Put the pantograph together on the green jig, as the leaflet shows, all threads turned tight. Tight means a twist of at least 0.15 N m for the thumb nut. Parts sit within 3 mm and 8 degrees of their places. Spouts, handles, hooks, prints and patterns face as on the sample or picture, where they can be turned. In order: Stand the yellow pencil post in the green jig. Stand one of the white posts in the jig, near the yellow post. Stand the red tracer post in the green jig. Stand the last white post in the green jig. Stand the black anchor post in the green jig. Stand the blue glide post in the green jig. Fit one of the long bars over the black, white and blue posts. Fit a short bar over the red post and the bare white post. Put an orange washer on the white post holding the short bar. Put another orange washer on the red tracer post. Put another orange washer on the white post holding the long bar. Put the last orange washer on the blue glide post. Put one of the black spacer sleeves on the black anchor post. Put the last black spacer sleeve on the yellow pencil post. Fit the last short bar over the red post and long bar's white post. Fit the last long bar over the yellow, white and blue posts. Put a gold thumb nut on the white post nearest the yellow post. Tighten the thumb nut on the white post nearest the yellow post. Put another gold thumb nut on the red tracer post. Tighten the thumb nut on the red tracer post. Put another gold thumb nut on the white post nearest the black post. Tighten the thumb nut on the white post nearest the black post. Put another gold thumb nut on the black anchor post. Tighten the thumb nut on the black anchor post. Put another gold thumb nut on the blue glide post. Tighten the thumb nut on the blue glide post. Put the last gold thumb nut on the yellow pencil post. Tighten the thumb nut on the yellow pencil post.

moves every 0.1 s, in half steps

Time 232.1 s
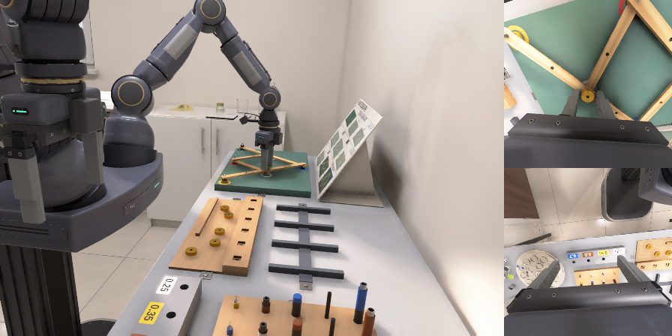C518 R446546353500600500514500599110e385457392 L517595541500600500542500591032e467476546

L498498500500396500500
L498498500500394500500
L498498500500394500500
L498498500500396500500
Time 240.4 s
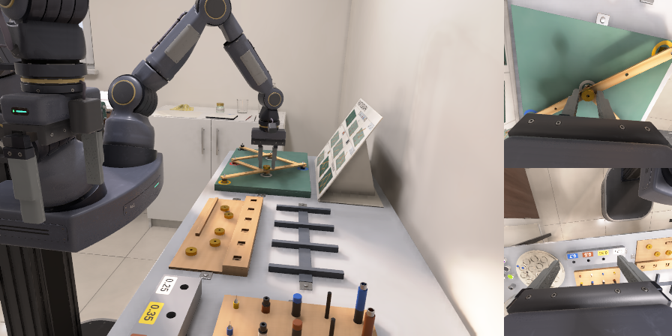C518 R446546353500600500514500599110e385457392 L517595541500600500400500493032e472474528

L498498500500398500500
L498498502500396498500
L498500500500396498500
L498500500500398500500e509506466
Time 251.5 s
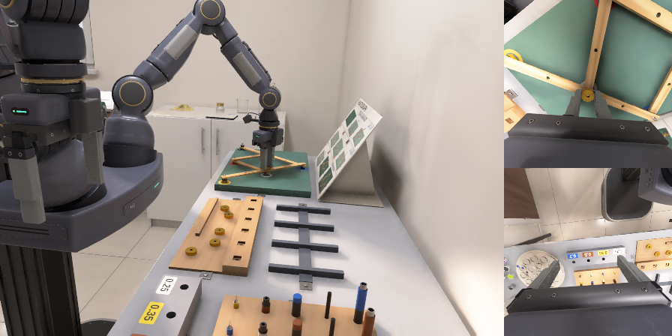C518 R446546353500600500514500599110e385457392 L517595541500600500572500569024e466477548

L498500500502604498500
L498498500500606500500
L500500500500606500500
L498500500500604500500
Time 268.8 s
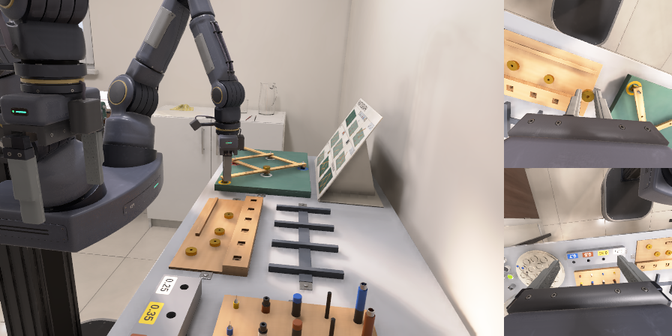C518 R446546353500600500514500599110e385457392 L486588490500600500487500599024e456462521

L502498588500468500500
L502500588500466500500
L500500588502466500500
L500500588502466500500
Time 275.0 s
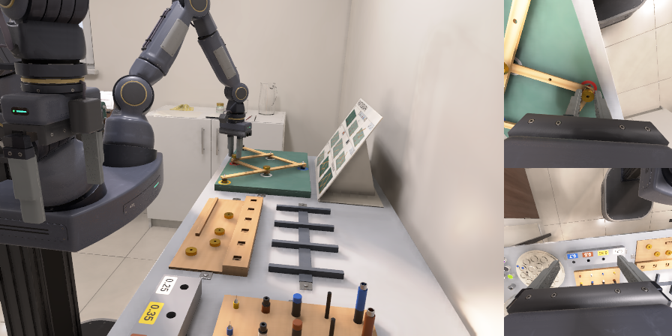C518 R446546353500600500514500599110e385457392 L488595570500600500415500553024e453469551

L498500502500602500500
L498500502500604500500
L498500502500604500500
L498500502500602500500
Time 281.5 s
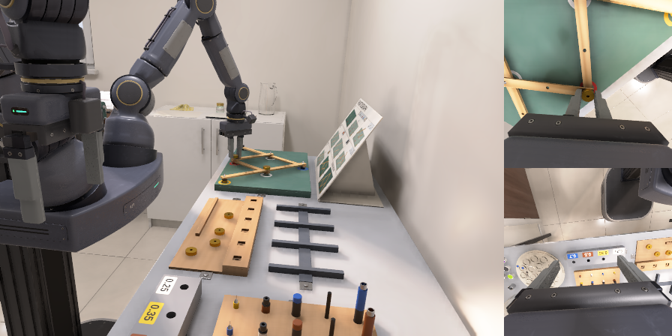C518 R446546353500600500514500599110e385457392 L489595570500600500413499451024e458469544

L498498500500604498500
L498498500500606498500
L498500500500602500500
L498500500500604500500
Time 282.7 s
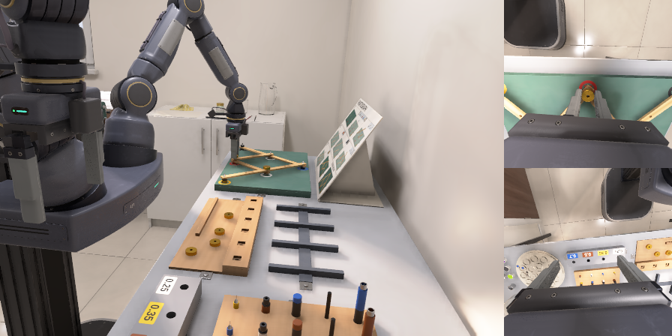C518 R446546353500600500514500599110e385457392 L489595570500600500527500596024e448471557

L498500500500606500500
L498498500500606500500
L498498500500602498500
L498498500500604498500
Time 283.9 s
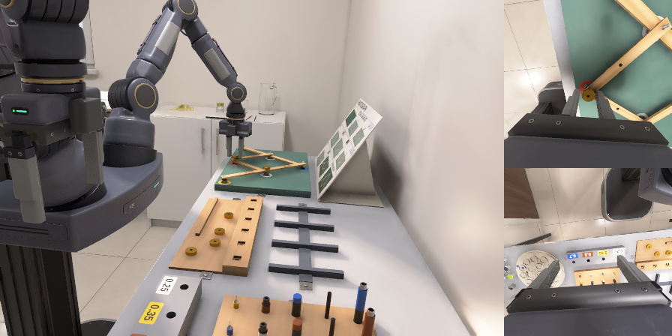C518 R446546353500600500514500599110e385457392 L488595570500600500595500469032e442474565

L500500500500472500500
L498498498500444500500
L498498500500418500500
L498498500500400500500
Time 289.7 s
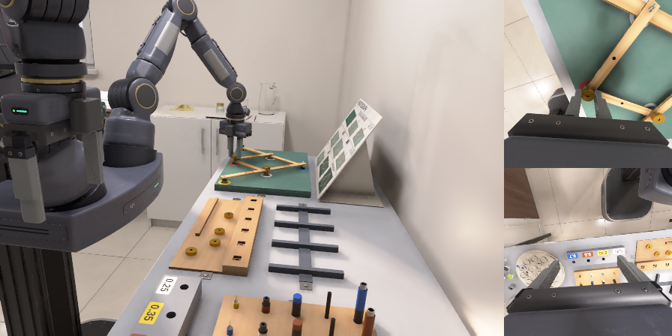C518 R446546353500600500514500599110e385457392 L488595570500600500587500450024e441474566

hold
hold
hold
L500498500
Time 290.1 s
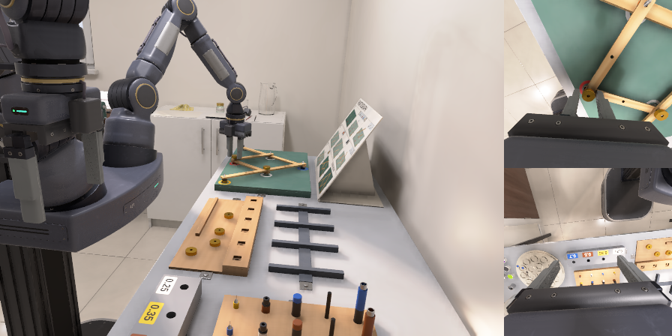C518 R446546353500600500514500599110e385457392 L488595570500600500584500445032e441474566

L500498500500496500500
L498498500500472500500
L498498500500444500500
L500498500500418500500e504496492
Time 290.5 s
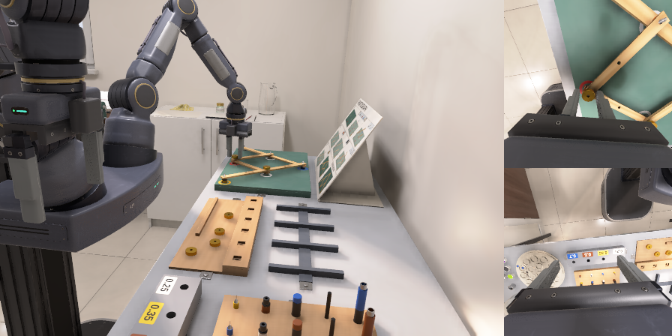C518 R446546353500600500514500599110e385457392 L488595570500600500593500464032e442474565

L500500500500400500500
L498500500500394500500
L498498500500394500500
L498498500500390500500
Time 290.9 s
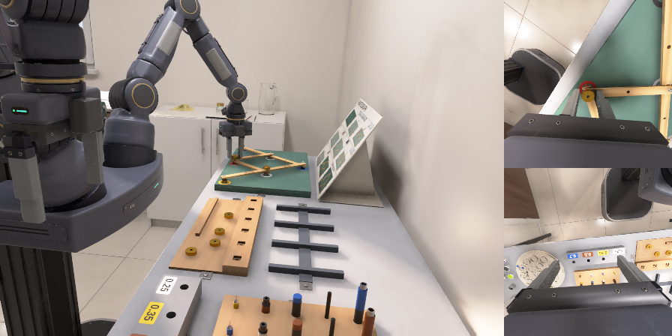C518 R446546353500600500514500599110e385457392 L488595570500600500592500540032e444473562

L498498500500392500500
L498498498500392500500
L498498498500392500500
L498500500500392500500
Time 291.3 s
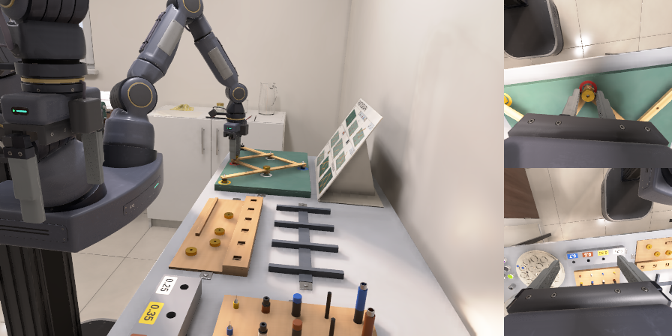C518 R446546353500600500514500599110e385457392 L488595570500600500524500597032e447471558

L498500500500392500500
L500500500500390500500
L498498500500392500500
L498498500500392500500
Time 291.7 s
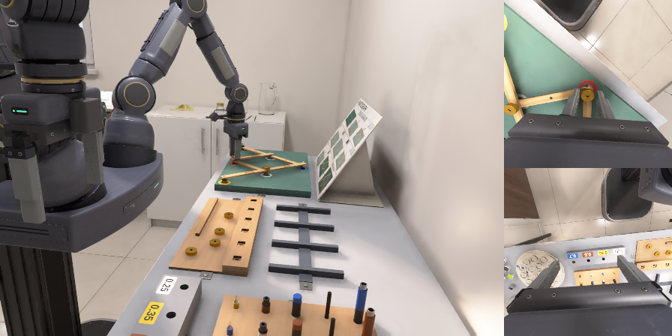C518 R446546353500600500514500599110e385457392 L488595570500600500453500589032e450470554

L498498500500392500500
L498500500500390500500
L500500500500392500500
L498498500500390500500
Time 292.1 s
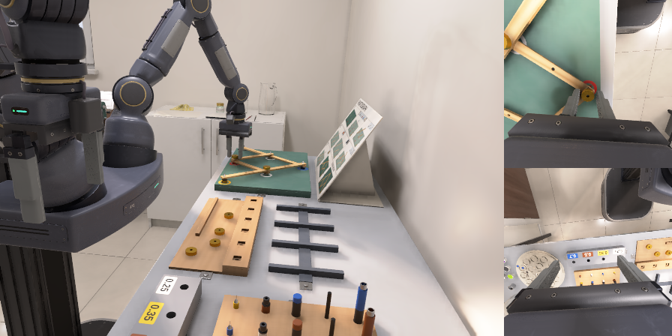C518 R446546353500600500514500599110e385457392 L489595570500600500401500516032e454470549

L498498500500394500500
L498498498500410500500
L498500500500430500500
L498500500500460500500
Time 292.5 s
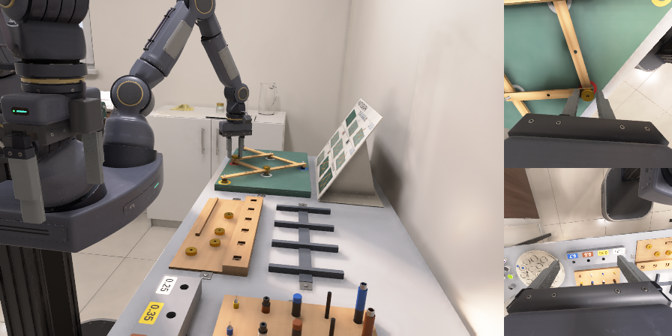C518 R446546353500600500514500599110e385457392 L488595570500600500410500457032e458469545

hold
hold
L498498500500502500469
hold
hold
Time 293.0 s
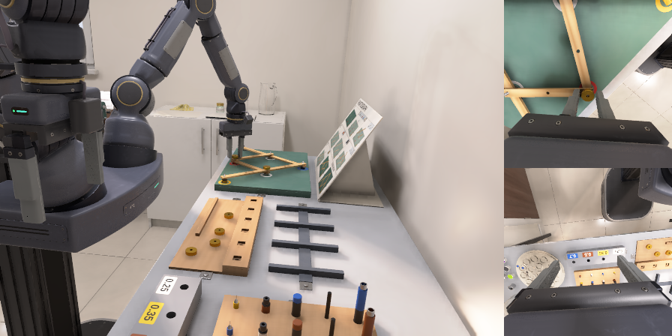C518 R446546353500600500514500599110e385457392 L489595570500600500411500455031e458469544

hold
hold
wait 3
L498500500500526498500
L498500500500558498500e484500522
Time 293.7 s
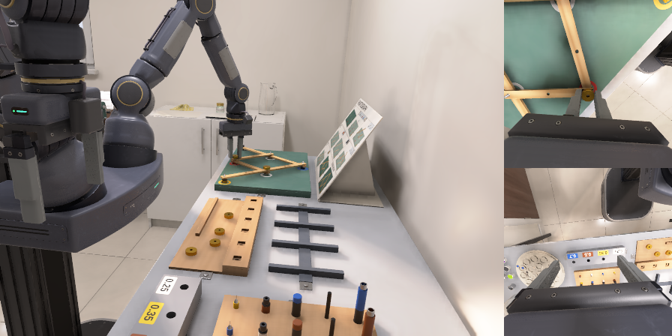C518 R446546353500600500514500599110e385457392 L489595570500600500407500462024e457469545

L498500500500584500500
L498500500500598500500
L498500500500606500500
L498500500500610500500
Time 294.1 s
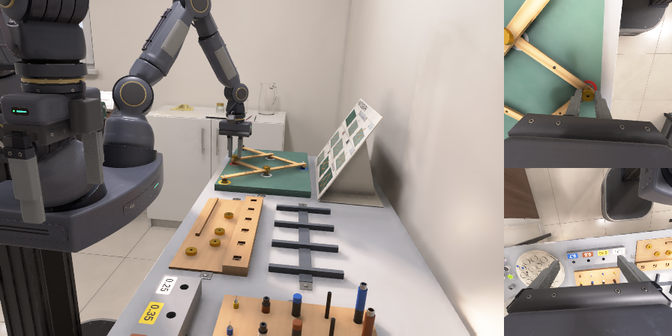C518 R446546353500600500514500599110e385457392 L489595570500600500405500532024e453470550

L498500500500610500500
L498500500500608500500
L498500500500610500500
L498500500500610500500
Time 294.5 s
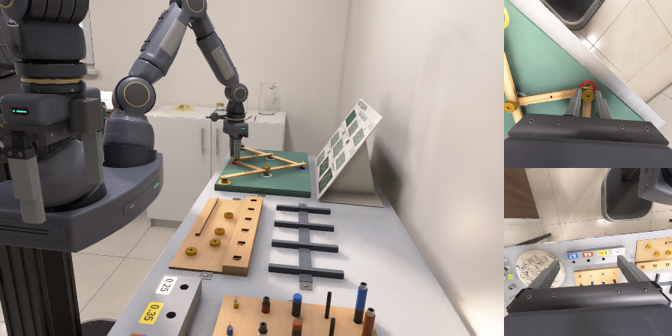C518 R446546353500600500514500599110e385457392 L489595570500600500460500592024e450470555

L498500500500608500500
L498500500500608500500
L498500500500610500500
L498500500500608500500
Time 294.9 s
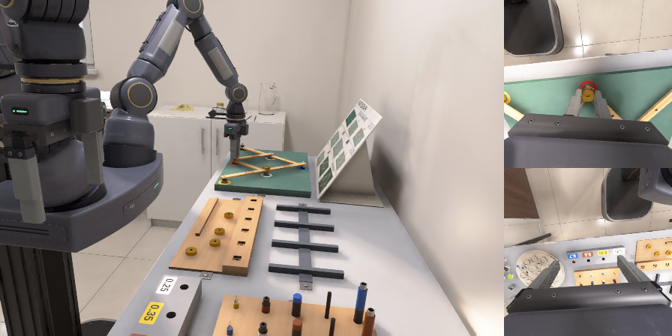C518 R446546353500600500514500599110e385457392 L489595570500600500540500592024e447471559

L498500500500608500500
L498500500500608500500
L498500500500610500500
L498500500502608500500
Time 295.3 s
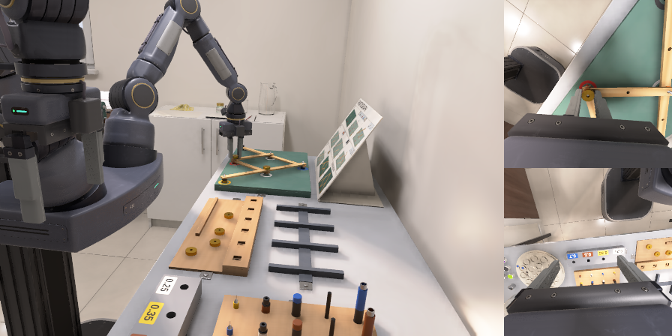C518 R446546353500600500514500599110e385457392 L489595570500600500594500533024e444473562

L498500500502610500500
L498500500500608500500
L498500500500592500500
L498500500500568500510e488508518
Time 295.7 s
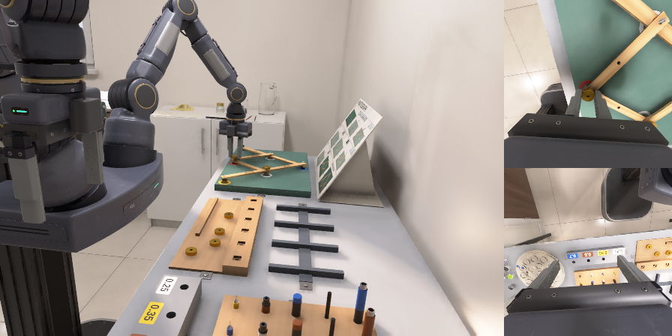C518 R446546353500600500514500599110e385457392 L489595570500600500593500464024e442474565

L498500500500538500508
L498500500500512500500
hold
L498498500500496500500
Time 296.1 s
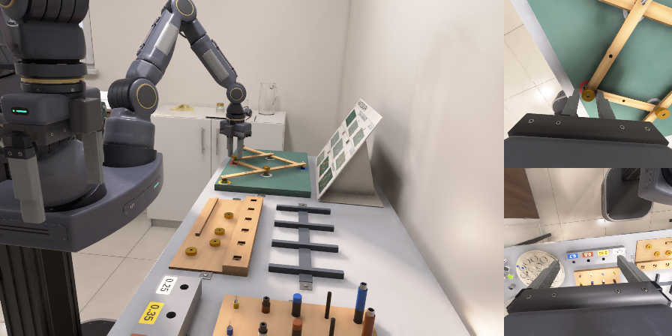C518 R446546353500600500514500599110e385457392 L488596570500600500582500443032e440475567

L498498500500472500500
L500498500500444500500
L500498500500420500500
L498498500500400500500
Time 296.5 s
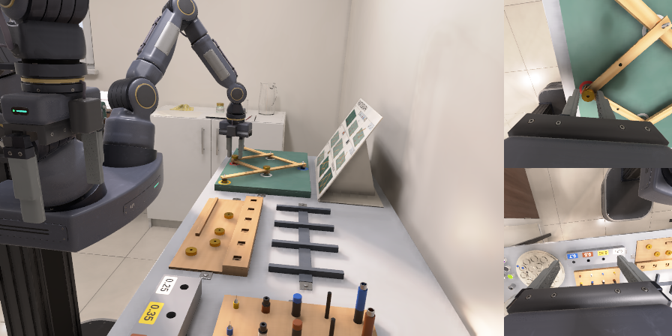C518 R446546353500600500514500599110e385457392 L488596570500600500597500478032e442474565

L498498500500394498500
L498498500500390498500
L498498500500390500500
L500500500500390500500
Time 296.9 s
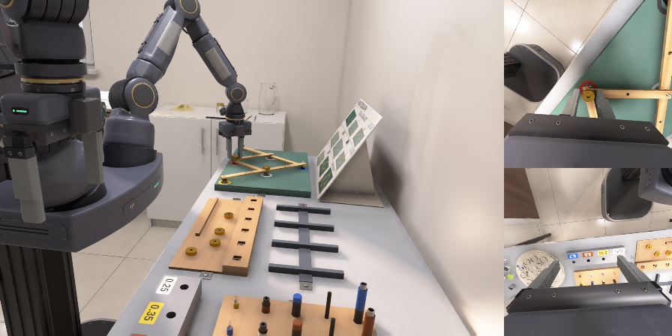C518 R446546353500600500514500599110e385457392 L488595570500600500583500555032e444472561

L500500500500392500500
L498498500500392500500
L498498500500392500500
L498500498498390500500
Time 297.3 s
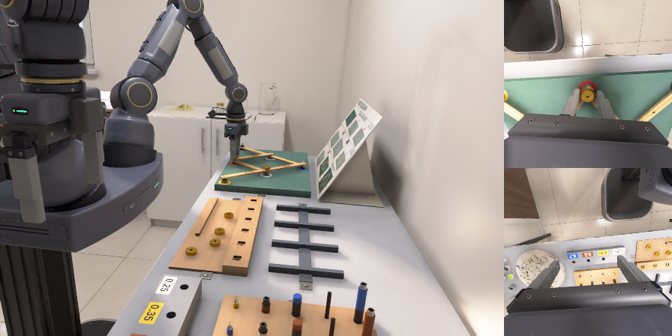C518 R446546353500600500514500599110e385457392 L488595570500600500516500599032e448471557

L498500498498392500500
L498498500500392500500
L500498500500392500500
L498498500500390500500
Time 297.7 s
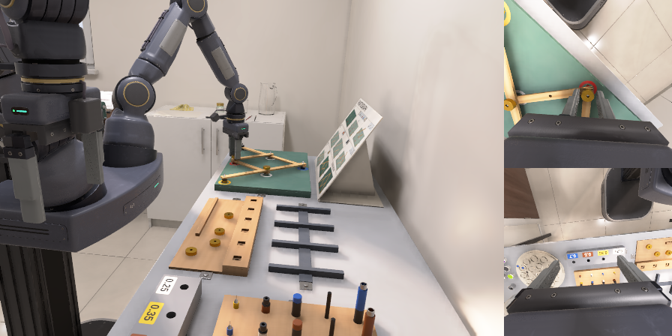C518 R446546353500600500514500599110e385457392 L488595570500600500439500579032e451470553

L498498500500390500500
L498500500500390500500
L498500500500394500500
L498500500500396500500e514500482
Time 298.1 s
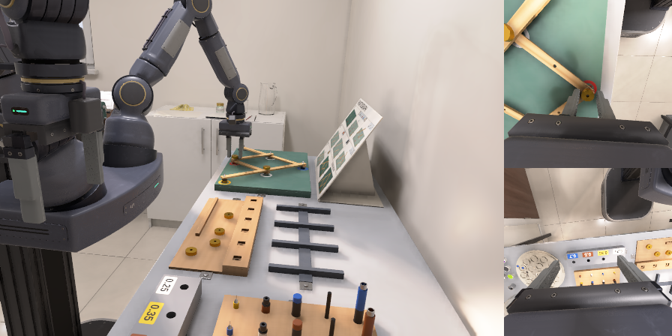C518 R446546353500600500514500599110e385457392 L488596570500600500400500508032e455469548

L498498500500412500500
L498498500500430500500
L498498500500462500500
L498500500500486500500
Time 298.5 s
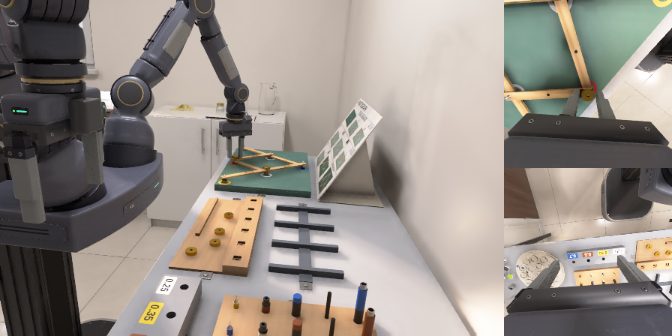C518 R446546353500600500514500599110e385457392 L488595570500600500409500458032e457469545

hold
L498500500500502500469
hold
hold
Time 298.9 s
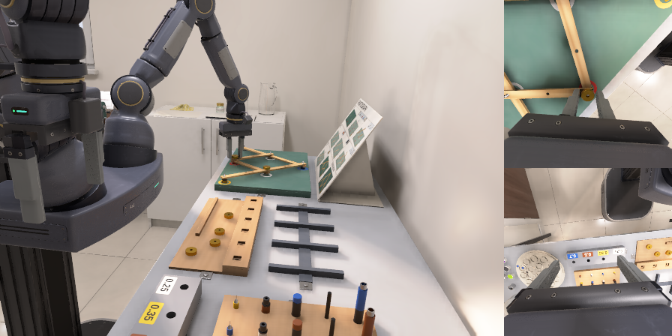C518 R446546353500600500514500599110e385457392 L488596570500600500409500458032e457469545

hold
hold
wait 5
L498498498
hold
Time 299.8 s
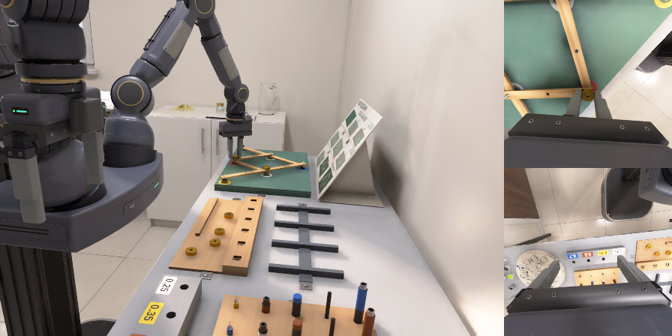C518 R446546353500600500514500599110e385457392 L488596570500600500409500458024e457469545

hold
L498498498500526500500
L498498498500558500500
L498498500498584500500
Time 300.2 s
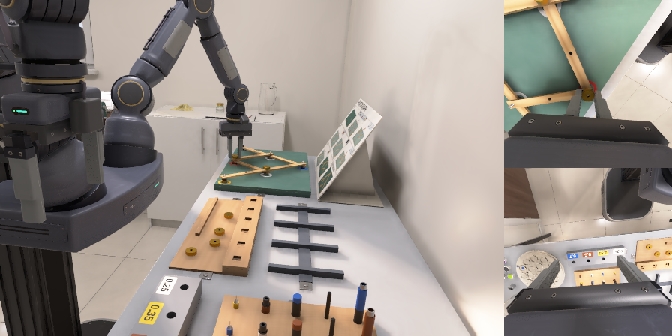C518 R446546353500600500514500599110e385457392 L488596570500600501403500477024e456469546

L498498500498600500500
L498498500500608500500
L498498498500608500500
L498498498500610500500
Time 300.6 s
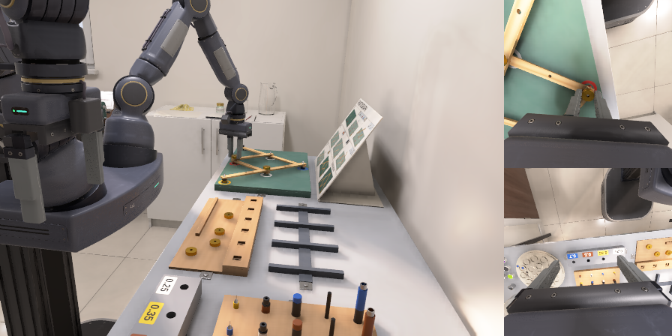C518 R446546353500600500514500599110e385457392 L488596570500600500415500553024e453470551

L498498500498608500500
L498498500498608500500
L498498500500608500500
L498498498500612500500
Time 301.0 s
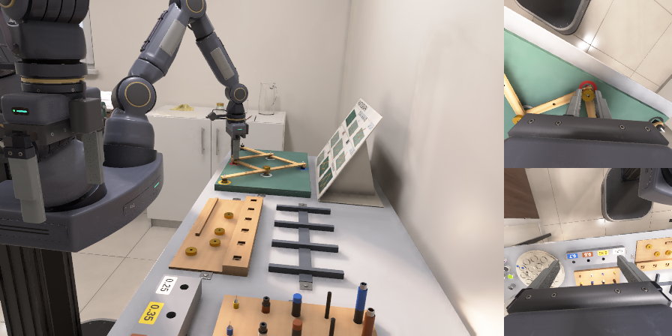C518 R446546353500600500514500599110e385457392 L489596570500600500481500598024e449471556

L498498498500610500500
L496498498500610500500
L496498500500610500500
L496498500500610500500
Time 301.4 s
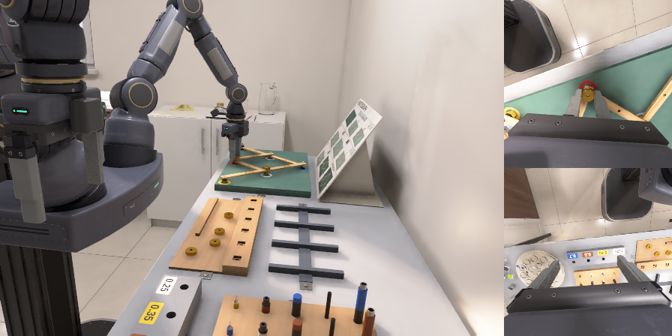C518 R446546353500600500514500599110e385457392 L489596570500600500561500579024e446472560

L496500500500608500500
L496500500500610500500
L498500500500608502500
L498498500500606502500e483512524
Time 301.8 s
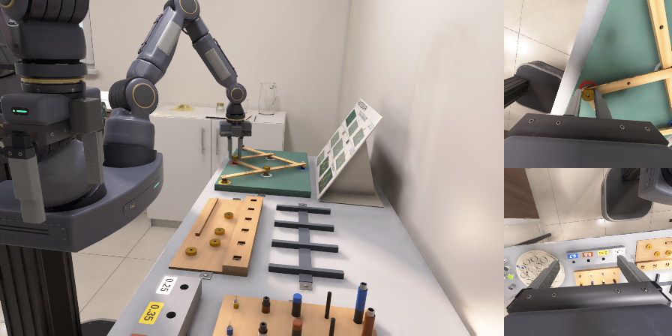C518 R446546353500600500514500599110e385457392 L489596570500600500599500510024e443473563

L498498500500606500500
L496498500500590500500
L496498500500570500510
L498500500500540500508
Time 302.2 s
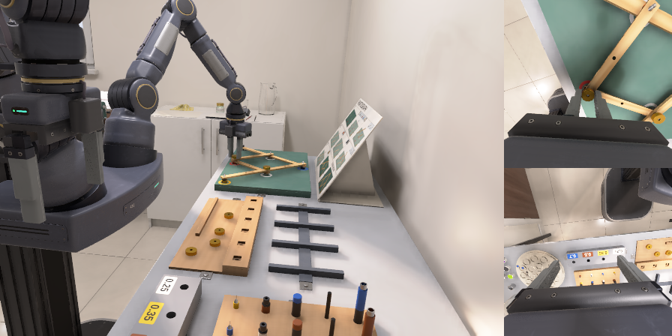C518 R446546353500600500514500599110e385457392 L488596570500600500584500445024e440475567

L498500500500514500500
L498498500
L498498500500496500500
L498498500500474500500
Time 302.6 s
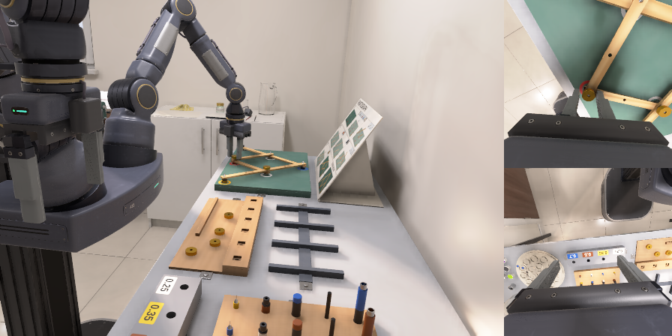C518 R446546353500600500514500599110e385457392 L488596570500600500581500441032e440475567

L500498500500446500500
L500498498500420500500
L500500498500404500500
L498500500500396500500
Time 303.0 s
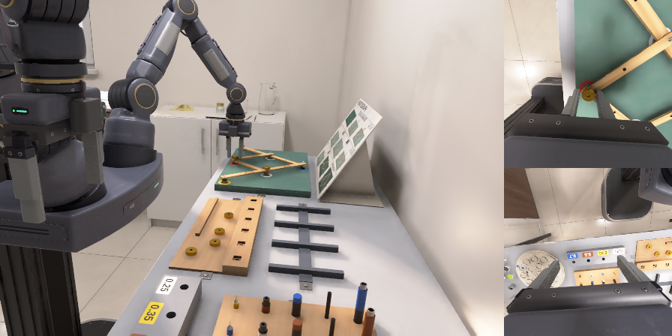C518 R446546353500600500514500599110e385457392 L488596570500600500600500493032e442474565

L498498500500396500500
L498498500500396500500
L498498500500394500500
L498498500500394500500
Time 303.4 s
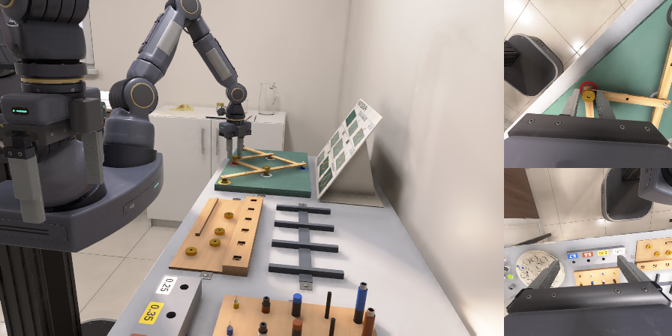C518 R446546353500600500514500599110e385457392 L488596570500600500582500558032e445472561

L500498500500394500500
L500498500500396500500
L498500500500396500500
L498500500500394500500
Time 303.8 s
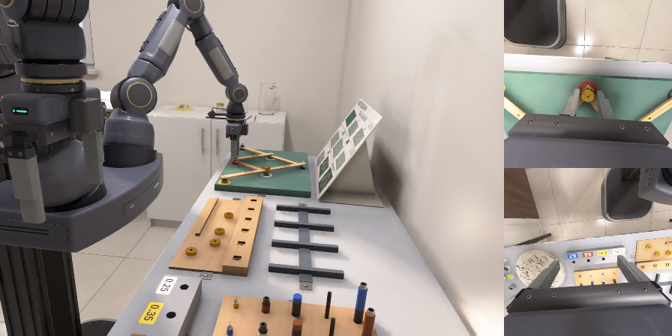C518 R446546353500600500514500599110e385457392 L488596570500600500505500600032e448471557

L498500498500394500500
L498498500500396500500
L498498500500394500500
L498498500500396498500
